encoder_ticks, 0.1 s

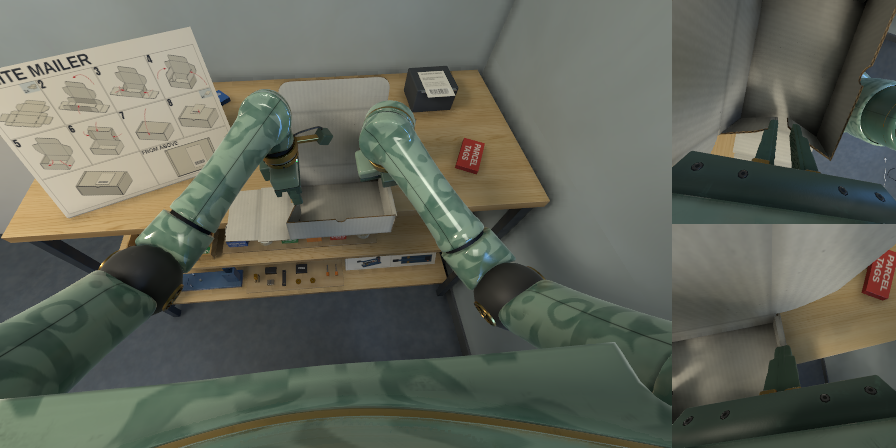R joints 33 6 -31 93 45 -128 71, 524 -151 905, 35 -19 -92, 1 -98 21, 0. L joints 45 1 -38 74 75 -127 -4, 506 47 889, 1 -11 -99, -100 -4 -1, 18. Torso joints 385. Base. Camera 116 -6 1406, 51 -4 -86, -8 -100 0
2427,2113,1696,3109,2559,590,2856,0,2561,2065,1621,2895,2902,605,1997,18,385,0,0,2048

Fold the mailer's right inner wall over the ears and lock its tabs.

2414,2114,1742,3204,2633,541,2858,0,2559,2066,1620,2889,2894,613,1989,19,384,0,0,2048
